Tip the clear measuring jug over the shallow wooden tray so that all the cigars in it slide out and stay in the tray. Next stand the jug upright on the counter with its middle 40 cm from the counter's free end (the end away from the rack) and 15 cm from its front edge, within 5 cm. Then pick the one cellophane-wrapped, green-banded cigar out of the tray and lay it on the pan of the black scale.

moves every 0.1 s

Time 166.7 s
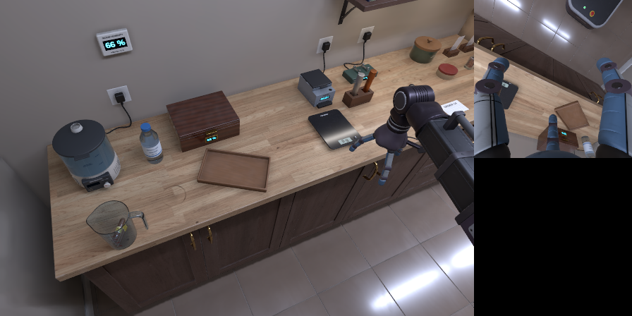C552 R613690397500600500408500460142t500418647i571541647m429541647e616629373

hold
R493500504501504498500
R483500509502512496500
R466499517505522492500
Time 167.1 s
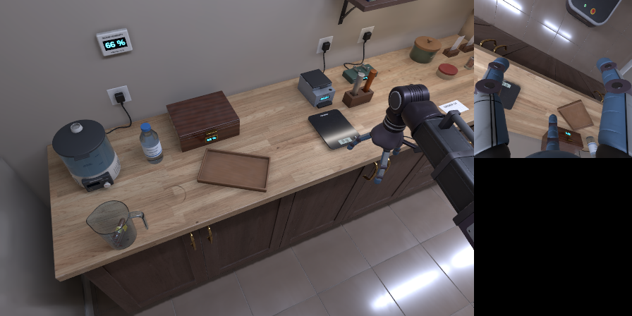C552 R610690399503600501406503467142t500418647i571541647m429541647e614629373

R451498523509531490500
R437496526513536489500
R429494527517539490500
R425492524520539493500
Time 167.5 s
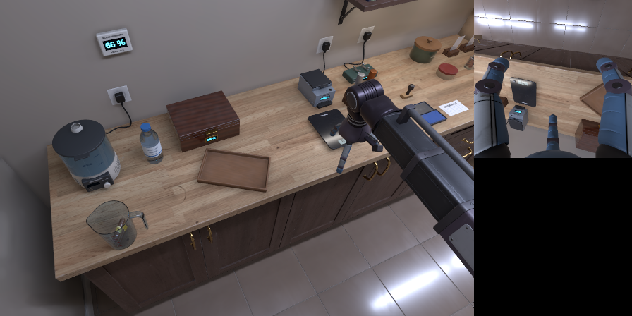C552 R590689408518598512402517509142t500418647i571541647m429541647e591629377

R423491521522538496500
R422490516523535499500
R422488513524533501500
R422488509525531503500
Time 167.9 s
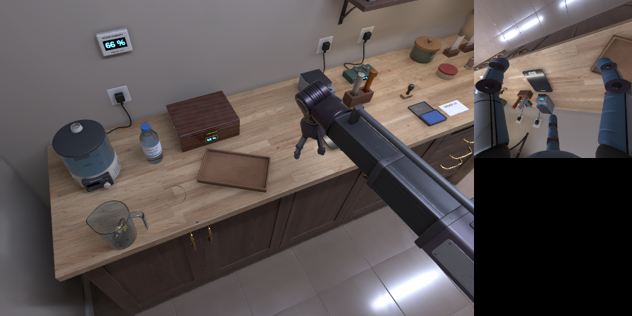C552 R564685414529592528415511552142t500418647i571541647m429541647e562629376

R422487505525529506500
R422486501525527508500
R422485498525525510500
R422485495525523512500
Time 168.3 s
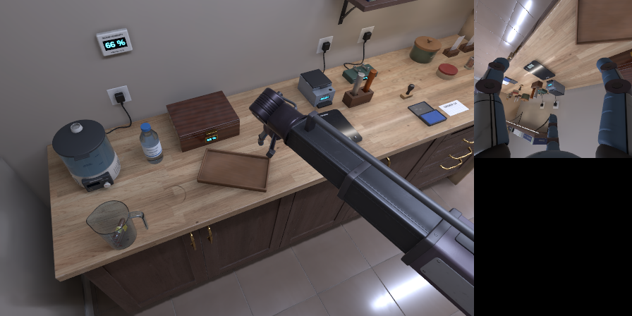C552 R537680415533583544436485575142t500418647i571541647m429541647e536629370

R422485491525521514500
R423484488524519516500
R424483485524518517500
R425483482523517518500
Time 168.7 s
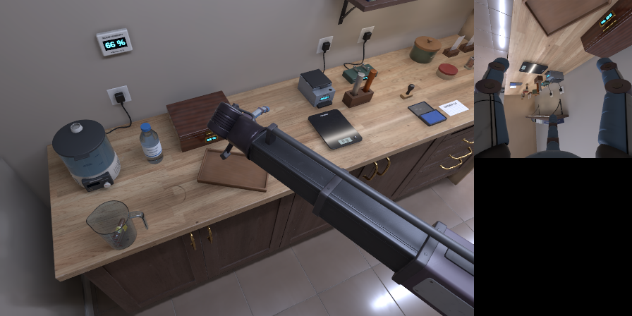C552 R511675412530574560459453579142t500418647i571541647m429541647e514629360

R426483479522515519500
R427483476521514521500
R428483473520512522500
R429483470519511523500
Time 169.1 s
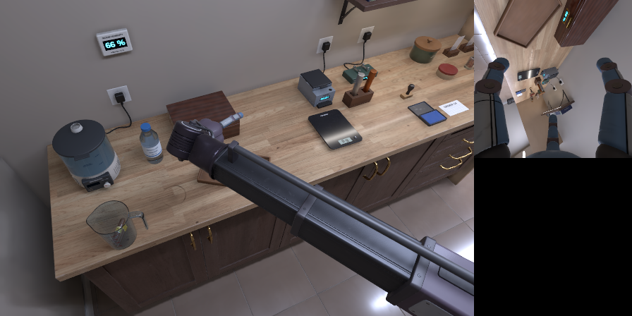C552 R486669404525564572486428568142t500418647i571541647m429541647e494629347

R430483468518510523500
R431483465517509524500
R432482463516508525500
R434482461515507525500
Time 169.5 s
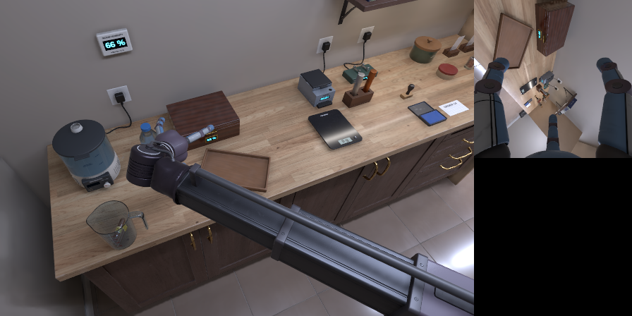C552 R462663392516554582514416553142t500418647i571541647m429541647e477629332

R436482459514506526500
R437482456513504526500
R438482454512503527500
R440482452511503527500
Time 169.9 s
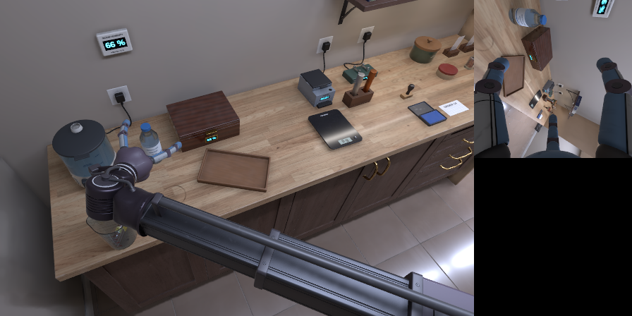C552 R440656378505544589543418538142t500418647i571541647m429541647e462629316

R442482450510502527500
R443482448509501527500
R445482447508500527500
R448483447507500527500
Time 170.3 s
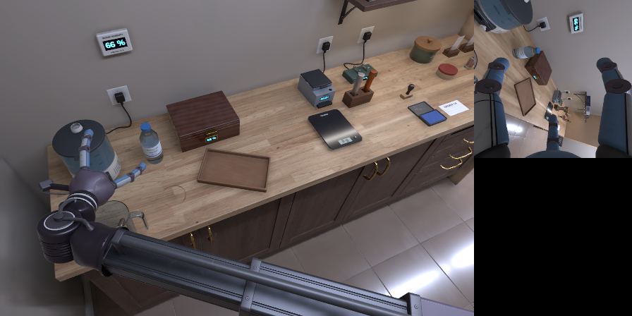C552 R421650360494534594567432529142t500418647i571541647m429541647e450629298

R452484448506499526500
R460486454505499522500
R470489463503498517500
R481493476502499511500
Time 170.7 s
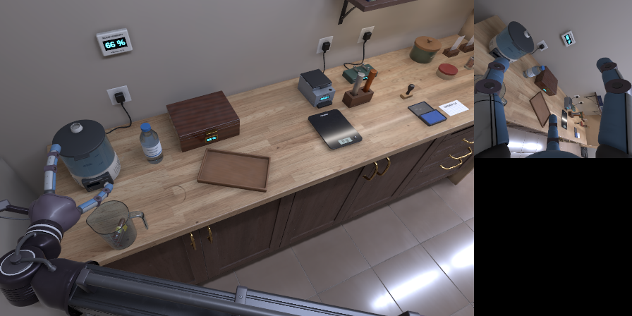C552 R407646345485527595582449527142t500418647i571541647m429541647e441629283

hold
hold
R500499500
hold
hold
R500500500
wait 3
R500502500
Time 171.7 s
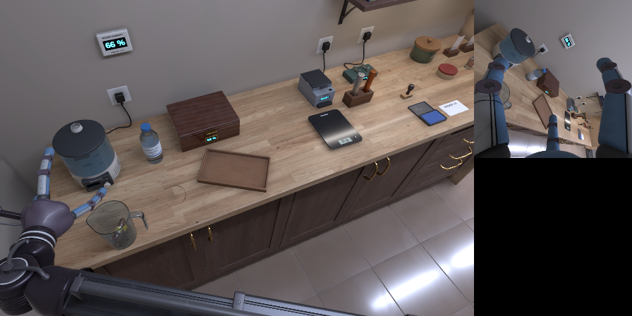C552 R406645343484526595583452527142t500418647i571541647m429541647e440629281

R500505500e501506500
R500510500e501511500
R500515500e501516500
R500520500e501520500
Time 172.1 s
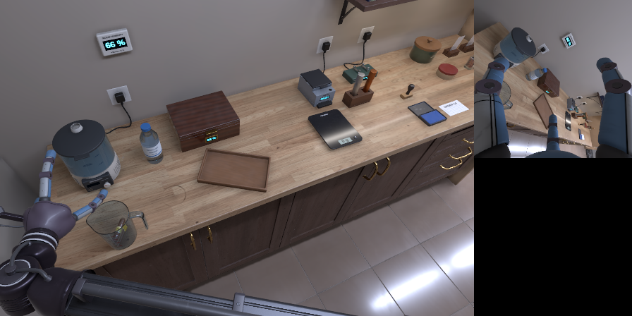C552 R406648343484526595583452527142t500418647i571541647m429541647e440632281

R500525500e501524500
R501529500e501527501
R501532500e501528501
R501534500e501529501
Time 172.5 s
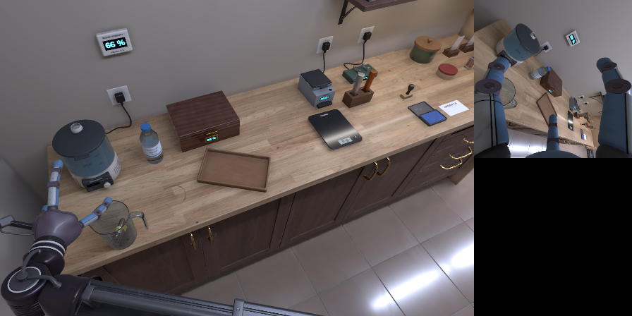C552 R406657343484526595583452527142t500418647i571541647m429541647e440640281

R500534500e500528501
R500533501e500528501
R500532501e500528501
R500531500e501528501
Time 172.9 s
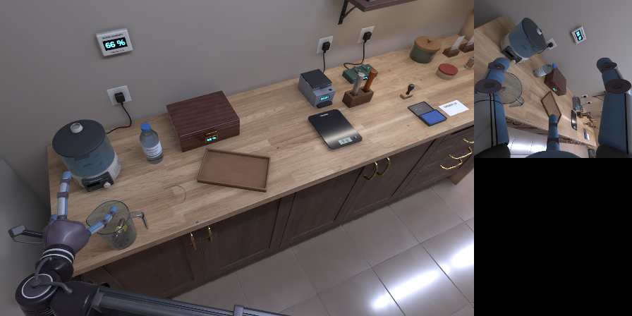C552 R406668343484528595583452528142t500418647i571541647m429541647e440651281

R500531500e501528500
R500531500e501528500
R500531500e501528500
R500531500e501528500
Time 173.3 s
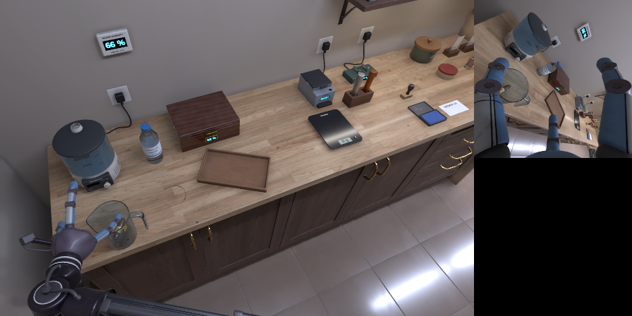C552 R406677343484528595583452528142t500418647i571541647m429541647e440661281

R500531500e501528500
R500531500e501528500
R500532500e501528500
R500532500e501528500
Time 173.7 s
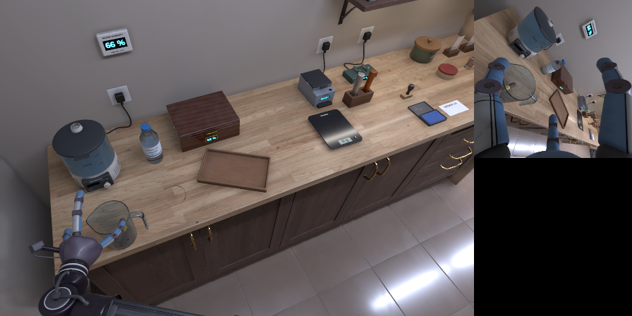C552 R406687343484528595583452528142t500418647i571541647m429541647e440671281

R500530500e501528500
R501530500e501528500
R501530500e501528500
R500532500e501528501
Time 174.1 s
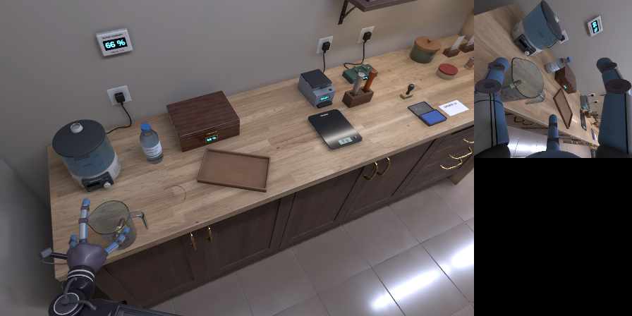C552 R406697343484527595583452528142t500418647i571541647m429541647e440681281

R500532500e500528501
R500531500e500528500
R500531500e501528500
R500531500e501528500
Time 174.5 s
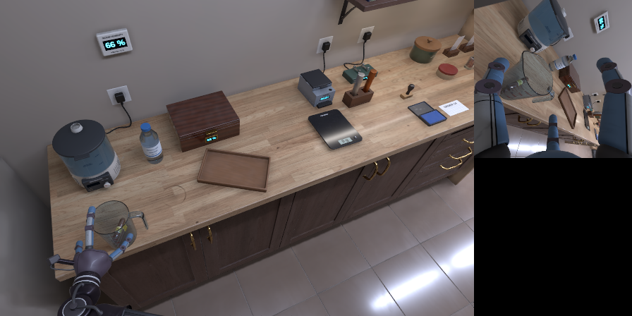C552 R406707343484527595583452528142t500418647i571541647m429541647e440691281

R500531500e501528500
R500531500e501528500
R500531500e501528501
R500531500e501528501
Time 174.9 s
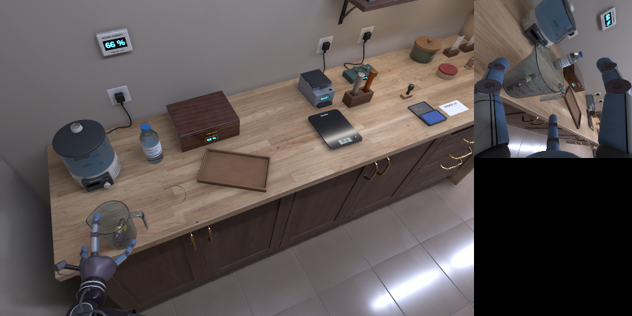C552 R406717343484527595583452528142t500418647i571541647m429541647e440701281

R500530500e501528500
R500528500e501528500
R500524500e501528499
R500520500e501523500
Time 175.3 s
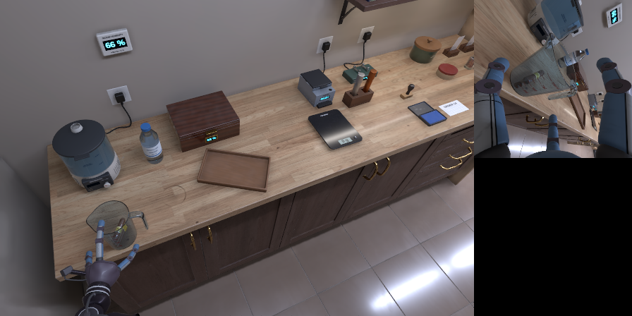C552 R406727343484526595583452527142t500418647i571541647m429541647e440710281

R501515500e501516500
R501509500e501510500
hold
hold
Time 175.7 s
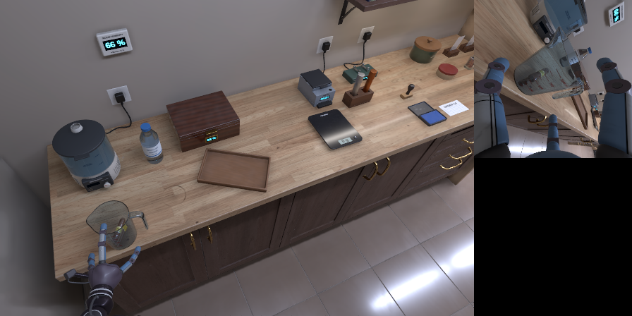C552 R406731343484526595583451527142t500418647i571541647m429541647e440715280

hold
R499500506
R498500513
R496500523
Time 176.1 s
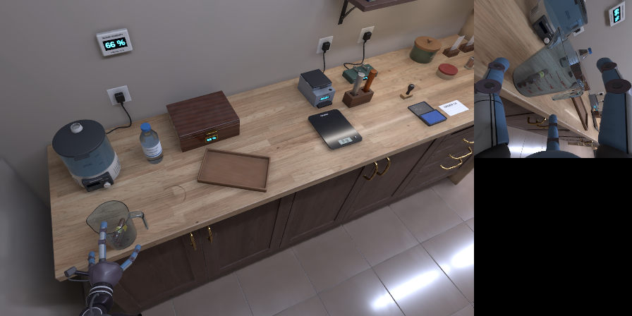C552 R405731345484526595583452527142t500418647i571541647m429541647e440715282

R496500529
R495500533
R494500533
R495500531
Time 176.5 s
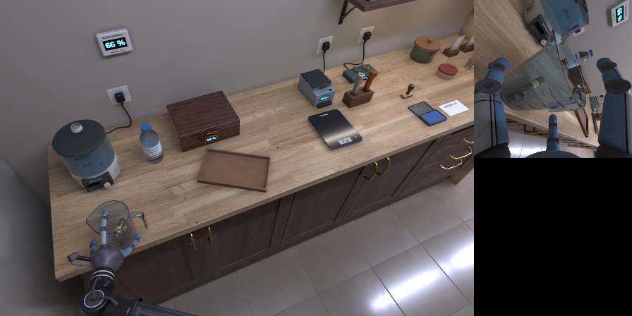C552 R404731356485526595583451527142t500418647i571541647m429541647e438715291

R496500527
R497500522
R498499517
R498499511
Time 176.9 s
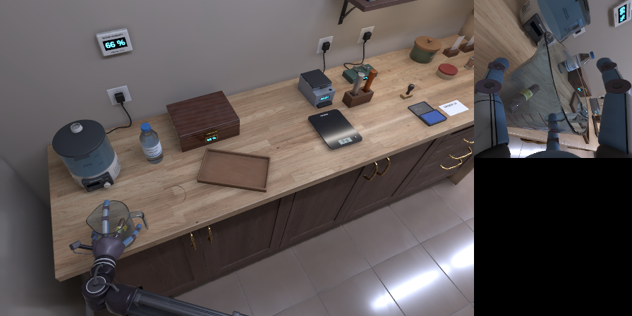C552 R403731364484526595583451527142t500418647i571541647m429541647e436715298

hold
hold
R500500500
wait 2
Rt500505500i495497500m505497500
Rt500511500i491495500m509495500
Rt500511500i490494500m510494500
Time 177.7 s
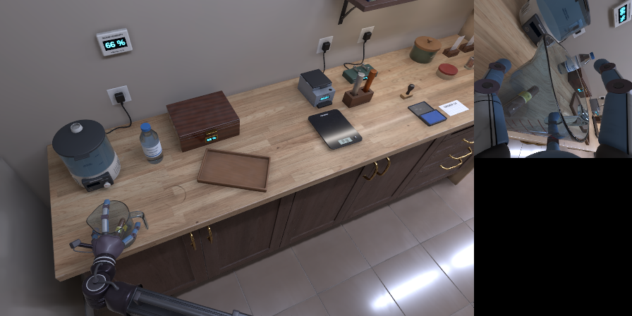C552 R402731364484526595583451527136t500423647i565538647m435538647e436715299

Rt500496500i491495500m509495500
Ri491495499m498501500
Ri491495499
Ri490494500
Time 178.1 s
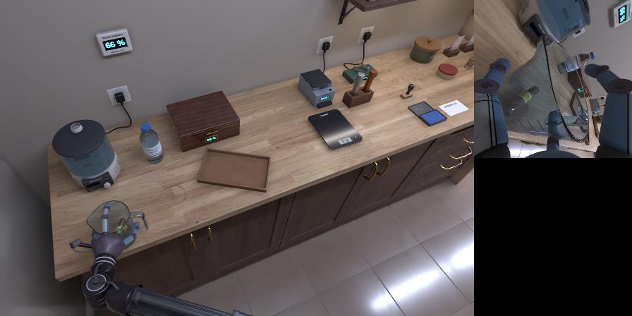C552 R402731364484526595583452527129t500419647i553531646m435538647e436715299

Ri489494500
Ri489494500
Rt500510501i494497500m510494502
Rt500505500i499499500m502498500
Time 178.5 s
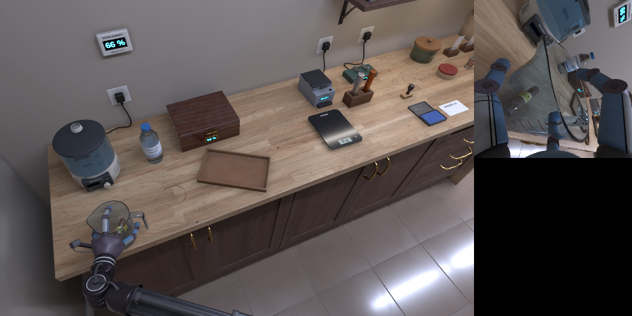C552 R402731364484526595583452527118t500422647i542524646m436537647e436715299

Rt500502499i498499500m505497499
Rt500507501i493496499m506496502
Rt500515502i485491497m515491503
Rt500521503i480488495m522487503
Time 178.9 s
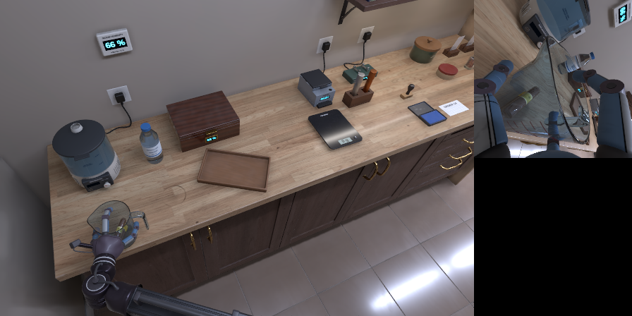C552 R402731364484526595583451527109t500426647i535520645m438537647e436715299

Rt500518503m522485503
Rt500522501i487493497m525478500
Ri493496499m523476500
Rm520475500
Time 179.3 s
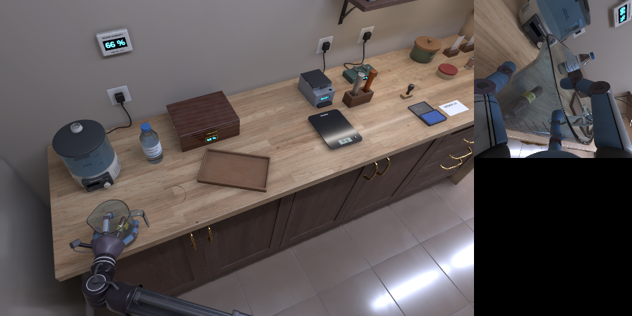C552 R402731364484526595583452527091t500428646i517510641m444541647e436715300

hold
Rm519473500
hold
R501498500501500500500
